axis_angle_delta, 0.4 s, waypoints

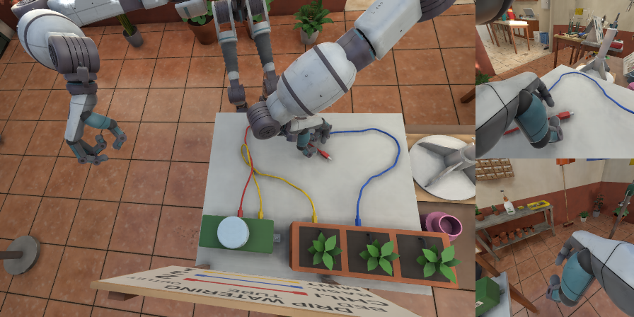R 682 -459 244, 47 33 -82, 49 -87 -7, 13, tips 24 35 133, 26 82 135, 9 54 93. L 707 140 26, 47 32 -82, 58 -82 1, 13, tips 24 -35 133, 26 -82 135, 9 -54 93. Base. Camera 986 -83 792, -36 -7 -93, 17 98 -14

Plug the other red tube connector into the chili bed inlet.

right position: 0.0 0.0 0.0; gripper: 1.3; thumb: 0.0 0.0 0.0; index: 0.0 0.0 0.0; middle: 0.0 0.0 0.0
left position: 1.1 0.8 -2.8; rotation: 0.05 -0.60 0.80 0.2; gripper: 1.3; thumb: 0.0 0.0 0.0; index: 0.0 0.0 0.0; middle: 0.0 0.0 -0.1
base: 0.0 0.0 0.0
